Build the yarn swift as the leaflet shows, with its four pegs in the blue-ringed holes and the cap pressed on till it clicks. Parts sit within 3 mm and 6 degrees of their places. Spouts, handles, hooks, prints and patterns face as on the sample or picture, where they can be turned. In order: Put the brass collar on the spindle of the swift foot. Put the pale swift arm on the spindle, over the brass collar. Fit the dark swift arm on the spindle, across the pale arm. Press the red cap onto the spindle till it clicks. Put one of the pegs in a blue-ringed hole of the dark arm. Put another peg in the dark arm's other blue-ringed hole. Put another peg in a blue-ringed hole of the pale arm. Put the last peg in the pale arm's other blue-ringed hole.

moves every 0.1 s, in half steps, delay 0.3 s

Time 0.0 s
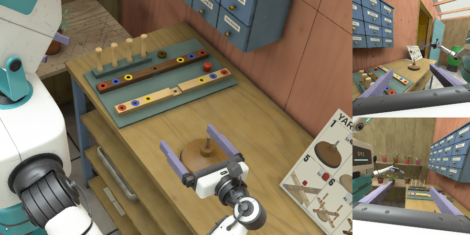C547 R520729448450507586586507550128e500757349 L423745544593507464466479408128e333763503

hold
B502500494
B507500479
L502500500 B513500461
R504502499 B517499448
R502500498 L504500499 B519499444
B517499449
B513499461
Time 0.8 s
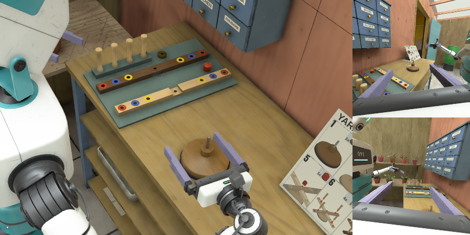C547 R524729440457507590590507543128e497757345 L435745545590507456458479412128e340763508

B506500480
R498500502 L496500501
hold
hold
hold
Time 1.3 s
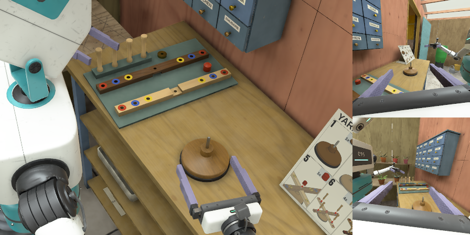C547 R532729426470506595595507529128e490757335 L459745542582507444446479419128e361763522

L500500500
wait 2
L506504503502498502460
L515508508502496504460
L528512515505490507460
L541518523507486511460
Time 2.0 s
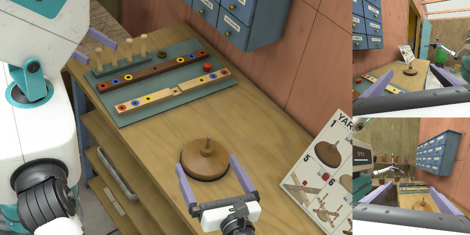C547 R531729427470507595595507530128e490757335 L457745543583507444446479418128e361763522

L556522531508480515460
L568524540508474515474
L574524545508472515500
L579522550506470515500
L579520552504468516500
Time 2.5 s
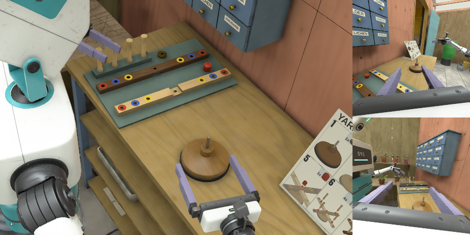C547 R531729427470507595595507530128e490757335 L467749548587517454457479412061e362762525

L575518551502468514500
L571516551500468514500
L565516550496468517500
L559518547496468519500
L552520544496468519500
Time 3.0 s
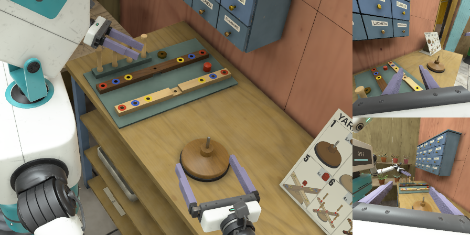C547 R531729427470507595595507530128e490757335 L488755560593531479485479403056e366758535

L544520543494470517500
L538520543492470517500
L532522544494470517500
L525522541494470517500
L519522540492470517500
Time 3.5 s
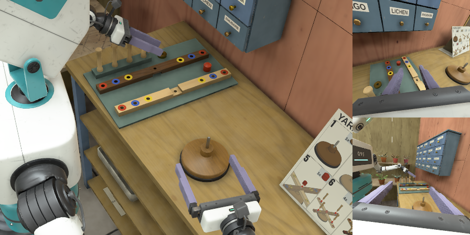C547 R531729427470507595595507530128e490757335 L504760572589546503516476404056e374746550

L515522540494470517500
L511524541494470517500
L509524537494470517500
L507524535494470515500
L503524536494470515500
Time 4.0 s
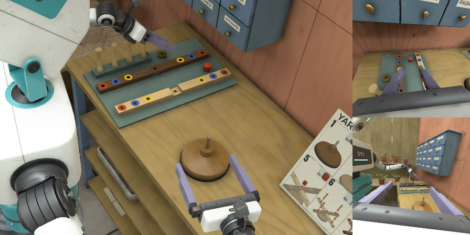C547 R531729427470507595595507530128e490757335 L511766583576561523546476414056e387743557

L501524536496468515500
L498522534496468513500
L494522533496468513500
L492522533498470512500
L492522533498470512500
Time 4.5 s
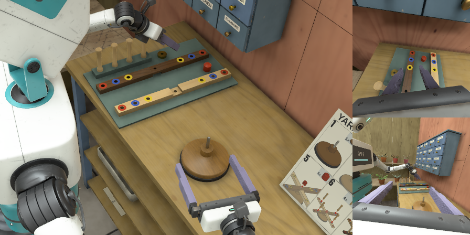C547 R531729427470507595595507530128e490757335 L513773594557572539571480433056e403747557

L488520534498468512500e546492498
L486520532500468512500e541482505
L486520530501468510500e537480505
L485516528501470510500e535480504
L485514524501474508500e533480504
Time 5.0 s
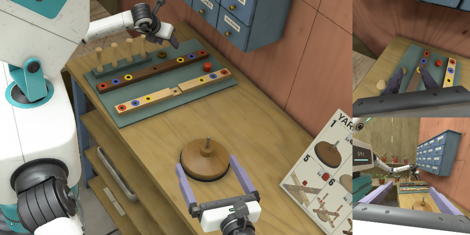C547 R531729427470507595595507530128e490757335 L511779603534579550590488458056e417747556

L486512520501478506500e527480505
L488510518501480506500e523480503
L490508513501484506500e518484502
L493506509501490504500e514490500
L497504506500494502500e506492501
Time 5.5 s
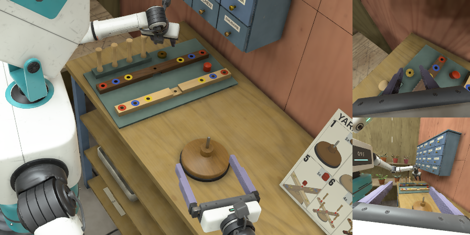C547 R531729427470507595595507530128e490757335 L507784610513581557598497483056e426742557

L499502504500496500500e502490504
L498500502
hold
hold
hold
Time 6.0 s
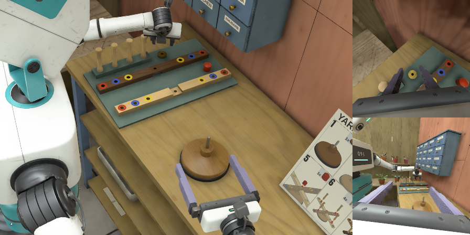C547 R531729427470507595595507530128e490757335 L505785613504581559600500493056e429739557

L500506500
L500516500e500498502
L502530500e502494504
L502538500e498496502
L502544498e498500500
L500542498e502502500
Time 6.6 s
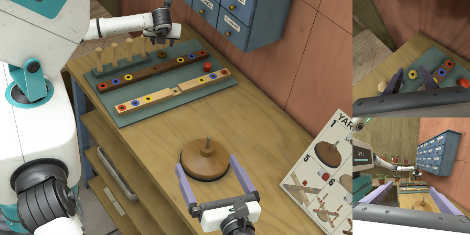C547 R531729427470507595595507530128e490757335 L505787613504581558600500493056e429738558

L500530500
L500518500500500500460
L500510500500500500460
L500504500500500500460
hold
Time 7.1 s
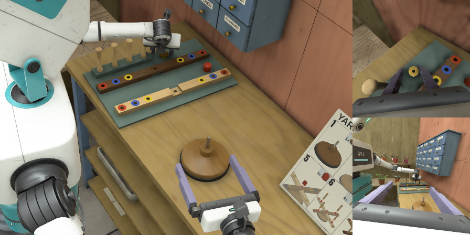C547 R531729427470507595595507530128e490757335 L506797613504581559600500493056e429738558

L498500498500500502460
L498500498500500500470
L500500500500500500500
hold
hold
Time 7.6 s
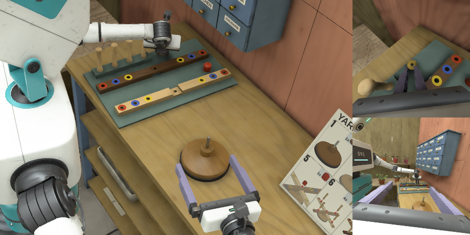C547 R531729427470507595595507530128e490757335 L505798613504581559600500493016e429739557

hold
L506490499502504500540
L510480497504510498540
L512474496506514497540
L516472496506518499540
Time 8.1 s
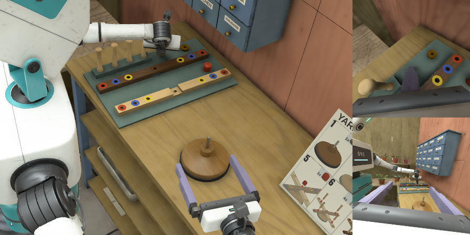C547 R531729427470507595595507530128e490757335 L505798613504581559600500493000e429739557

L522472495506524499537
L526472497506526499500
L526476499506530499500
L530478498506532497500
L532484500506534497500
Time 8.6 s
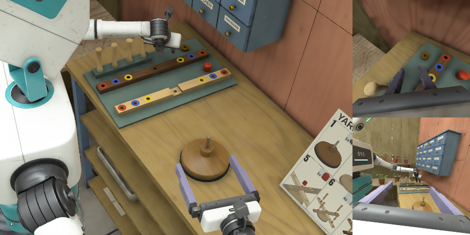C547 R531729427470506595595507530128e490757335 L510791611514578561598499478052e425737560

L534488502506536497500
L531494504504538498500
L529498506504538498500
L526502511502536498500
L522506511502536498500
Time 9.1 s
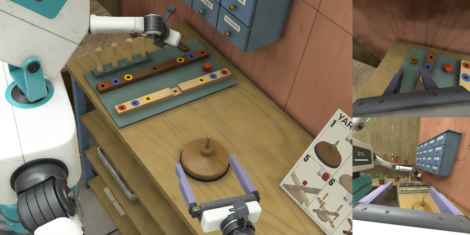C547 R531729427470506595595507530128e490757335 L518786611534574558586500449052e420734562

L514506514502532498500
L508508515500530498500
L504506518500526500500
L499504520500524500500
L494506519500520500500
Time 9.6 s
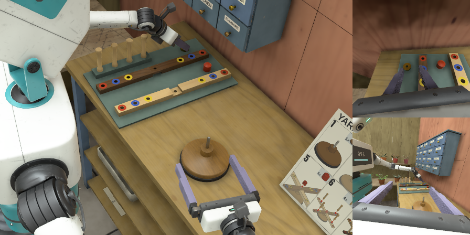C547 R531729427470507595595507530128e490757335 L524787614553572545564500424052e416733563

L492504517500516500500
L494502513500512500500
L494500513500508500500
L495500509500504500500
hold
